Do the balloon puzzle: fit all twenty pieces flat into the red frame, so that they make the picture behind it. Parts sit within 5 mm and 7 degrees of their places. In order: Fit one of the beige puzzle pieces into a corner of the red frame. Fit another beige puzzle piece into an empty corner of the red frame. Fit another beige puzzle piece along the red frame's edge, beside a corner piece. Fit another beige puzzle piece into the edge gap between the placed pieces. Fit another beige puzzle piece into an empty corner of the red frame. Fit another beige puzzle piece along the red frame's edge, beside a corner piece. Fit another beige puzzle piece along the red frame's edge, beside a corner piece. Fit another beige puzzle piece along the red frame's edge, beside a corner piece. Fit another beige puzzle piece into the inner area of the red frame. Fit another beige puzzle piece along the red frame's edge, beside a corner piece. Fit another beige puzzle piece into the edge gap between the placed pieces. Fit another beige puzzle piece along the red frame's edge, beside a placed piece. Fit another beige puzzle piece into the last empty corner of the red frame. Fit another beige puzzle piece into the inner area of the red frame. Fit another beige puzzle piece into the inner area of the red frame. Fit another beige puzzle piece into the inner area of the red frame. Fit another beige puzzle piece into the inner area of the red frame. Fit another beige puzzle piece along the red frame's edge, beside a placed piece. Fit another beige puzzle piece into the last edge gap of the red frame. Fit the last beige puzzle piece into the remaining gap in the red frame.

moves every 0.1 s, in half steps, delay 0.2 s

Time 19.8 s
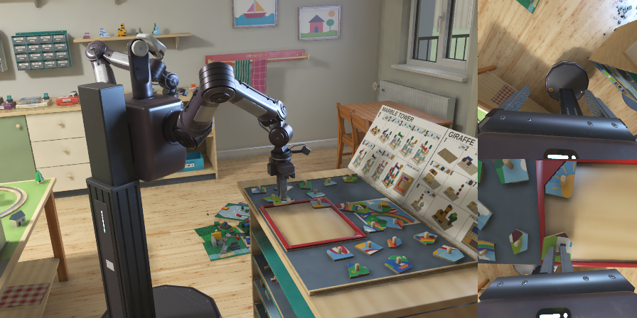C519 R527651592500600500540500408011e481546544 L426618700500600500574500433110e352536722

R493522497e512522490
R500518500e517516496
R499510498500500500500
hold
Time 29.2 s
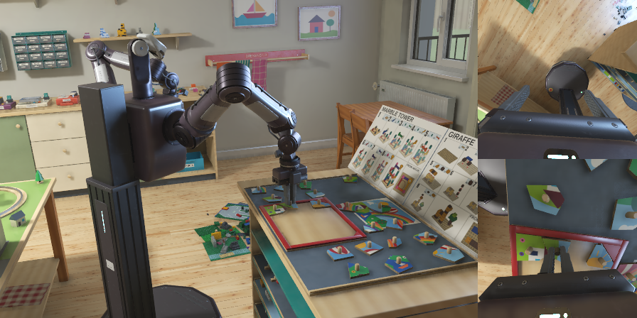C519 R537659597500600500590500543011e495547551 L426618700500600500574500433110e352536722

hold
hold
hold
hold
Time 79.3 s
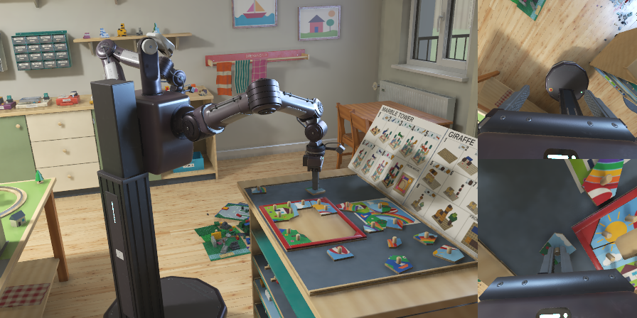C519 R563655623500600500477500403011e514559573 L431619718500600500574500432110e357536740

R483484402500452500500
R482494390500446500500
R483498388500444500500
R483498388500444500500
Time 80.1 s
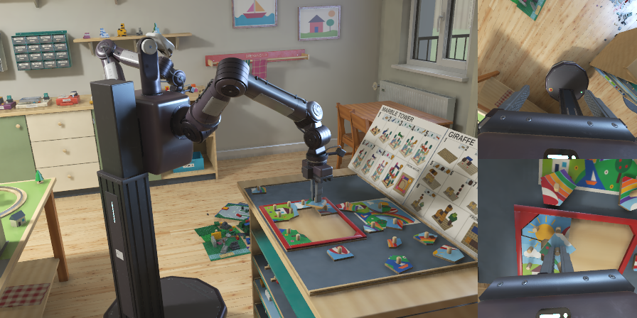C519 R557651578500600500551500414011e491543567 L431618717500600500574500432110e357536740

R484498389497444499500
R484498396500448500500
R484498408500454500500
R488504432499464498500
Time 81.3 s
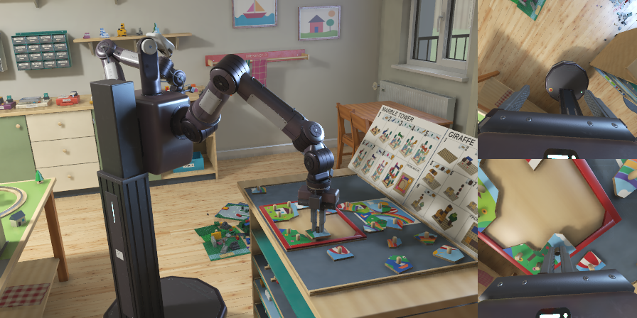C519 R552657543500600500591500459011e491542568 L431618717500600500574500432110e357536740

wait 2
R498502501
R498506501
R498508501
R497508499
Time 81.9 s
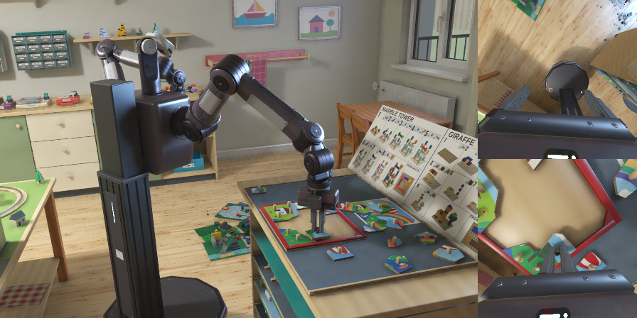C519 R552658543500600500591500459011e492543567 L431618717500600500574500432110e357536740

R495508496
R494506494500500500513
hold
hold
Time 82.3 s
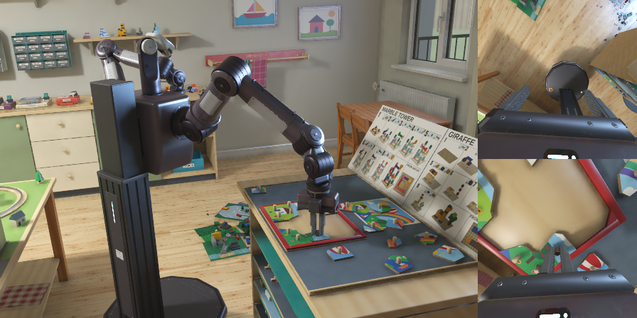C519 R552660542500600500591500459011e492544567 L431618717500600500574500432110e357536740

hold
hold
hold
hold
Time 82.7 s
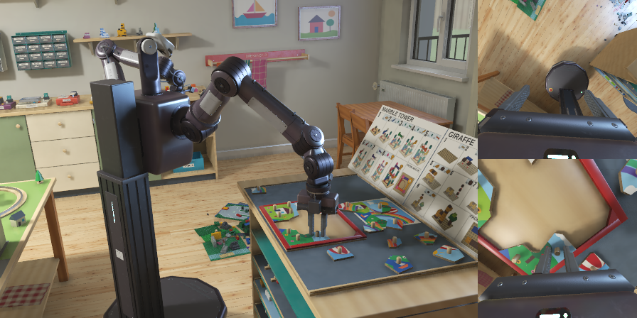C519 R552660542500600500591500459024e492544567 L431618717500600500574500432110e357536740

hold
R496478500
R496460498
R489460483
R481470467
R479476459
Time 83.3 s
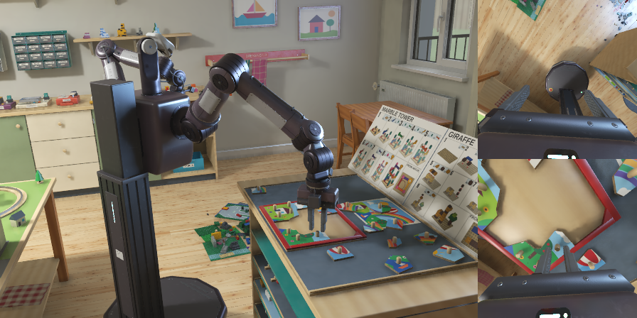C519 R551654541500600500591500459024e490541568 L431618718500600500574500432110e357536740

R481480462500498500500
R488486477
hold
hold
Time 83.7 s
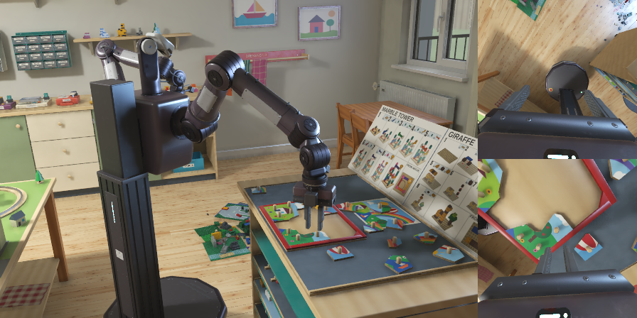C519 R547650533500600500591500459024e488539569 L431618717500600500574500432110e357536740

hold
R497498499
B497498503
B491495507
B484491512
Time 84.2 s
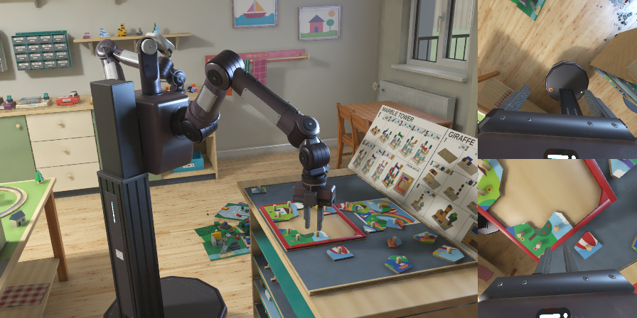C519 R547650533500600500591500460024e488539569 L431618717500600500574500432110e357536740

B477487517
B471484522
B465481527
B460478531
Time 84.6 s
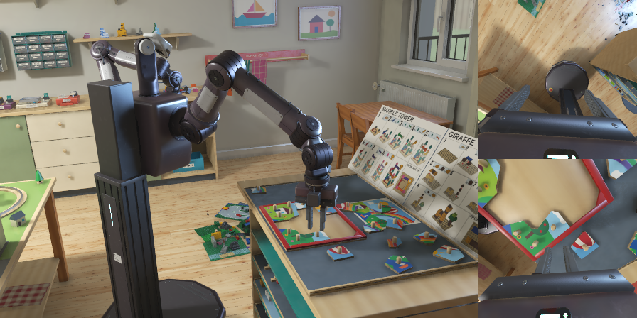C519 R550650531500600500593500463024e489539562 L425619710500600500577500436110e349536726

B456475535
B452472538
B448469541
B445467543
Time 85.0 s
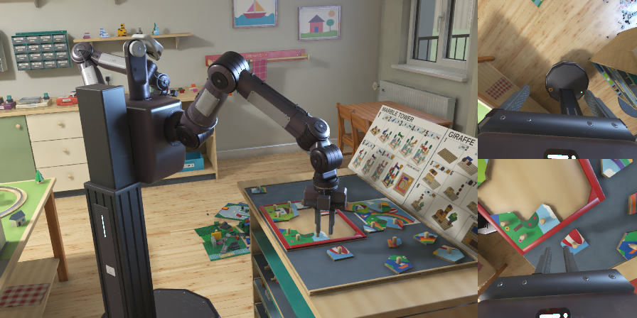C519 R556650525500600500596500473024e493539549 L414618690500600500583500444110e336536698

B443466545
B442465547
B440464548
B439464548
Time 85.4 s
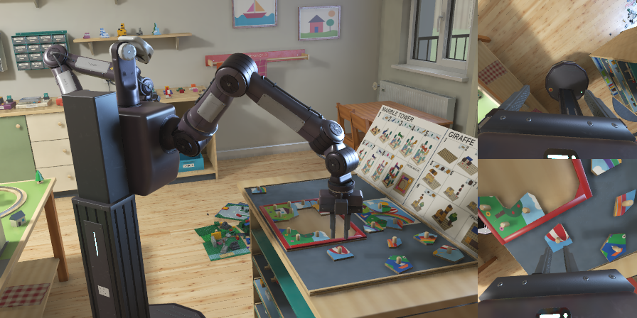C519 R565650517500600500599500486024e500539533 L403618662500600500589500455110e325536659

B439464548
B441465547
B442466546
B444467544
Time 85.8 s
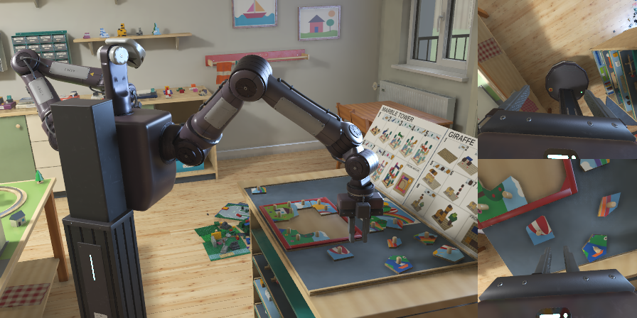C519 R577650511500600500600500501024e509539517 L394618630500600500595500469110e318536615

B447469542
R497498499 B451472539
B455474535
B460477532
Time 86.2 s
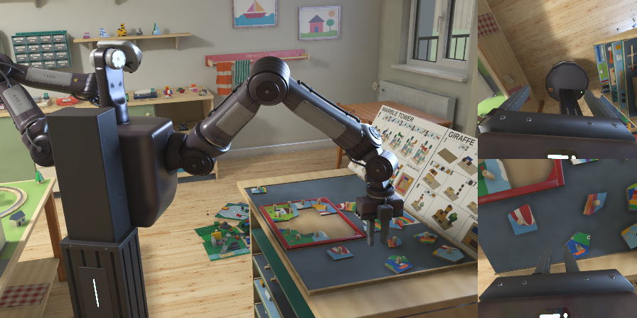C519 R588650507500600500599500514024e520539505 L391618601500600500598500482110e317536577

B465480528
B471483523
B476487518
B483491513
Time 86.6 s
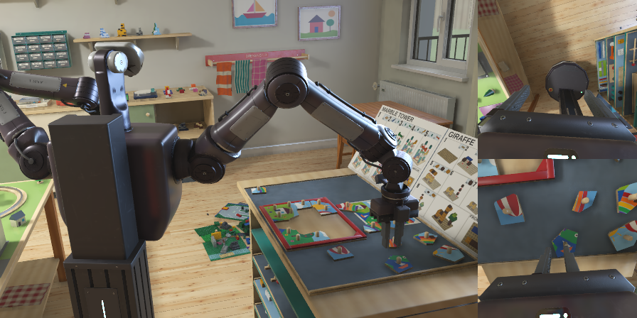C519 R595650505500600500597500524024e527539497 L391618580500600500600500491110e319537551

B489494509
hold
hold
hold
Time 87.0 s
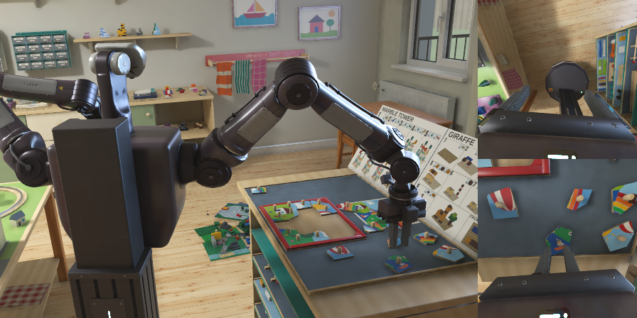C519 R598650505500600500596500527024e530539494 L391618572500600500600500495110e320537542

hold
hold
hold
R501514497
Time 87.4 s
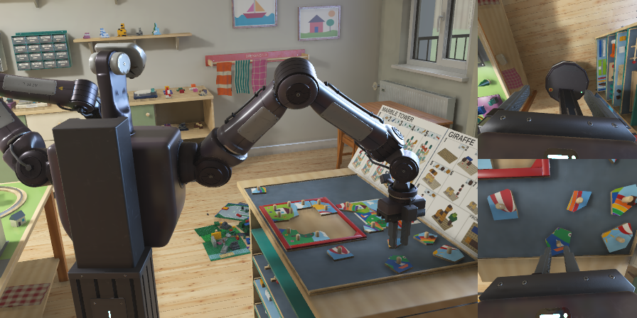C519 R598650505500600500596500527024e530539494 L391619573500600500600500495110e320536543

R502528499
R502528499
R502520499
R499512498
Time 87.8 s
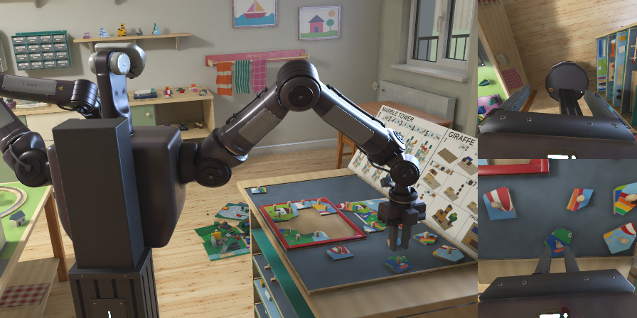C519 R599654505500600500596500527024e532542494 L391618572500600500600500495110e320536543

R498506497
hold
R499500498
hold
